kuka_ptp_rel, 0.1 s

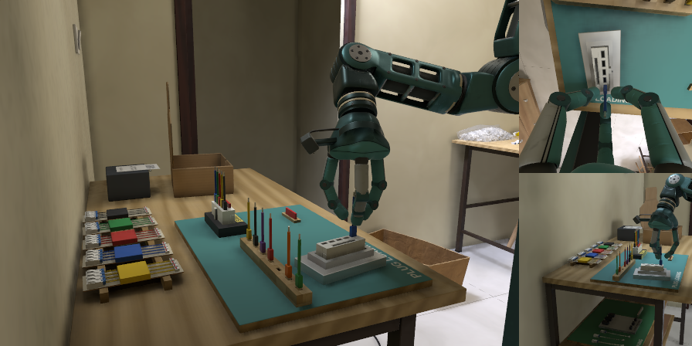R joints 23 4 101 41 -100 101, 402 -61 97, 0 0 -100, -43 -90 0, 20, tips 0 -19 153, 16 9 152, -15 9 152. Torso joints 800. Base. Camera 779 470 302, -36 -91 -21, -93 37 -1

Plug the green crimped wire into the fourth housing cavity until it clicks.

PTP_REL {A1 -0.34, A2 0.95, A3 2.24, A4 0.55, A5 -2.44, A6 2.03}
GRIP(22.3)
